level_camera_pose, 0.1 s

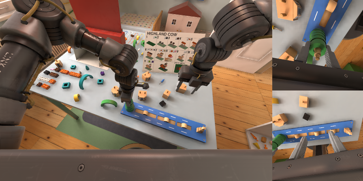R 228 391 279, 0 100 0, 97 0 -26, 58. L -40 510 285, -1 100 0, -17 0 -99, 38. Base. Head 0 55. Camera 623, 0 82 57, 100 0 0
R557598320500600500597500474058 L490627321499600500483500401038 B500500500 E500500

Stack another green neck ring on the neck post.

L490626321500600500483500401001
